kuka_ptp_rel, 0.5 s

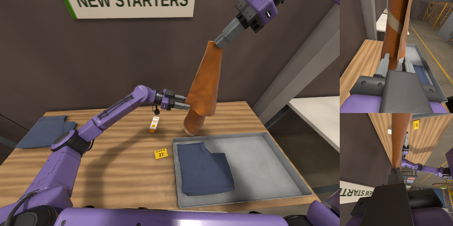R joints 148 32 53 65 15 -105 142, 537 -148 613, 12 59 -80, -97 -10 -21, 3. L joints 63 32 118 92 -42 -55 -43, 532 -68 346, -1 -97 -24, -100 1 0, 39. Torso joints 822. Base. Camera 128 2 736, 66 2 -75, 3 -100 0

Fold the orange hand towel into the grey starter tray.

R: GRIP(0.0)
L: PTP_REL {A1 0.03, A2 -0.04, A3 0.02, A4 -0.12, A5 0.14, A6 -0.16, A7 -0.04}
L: GRIP(0.0)
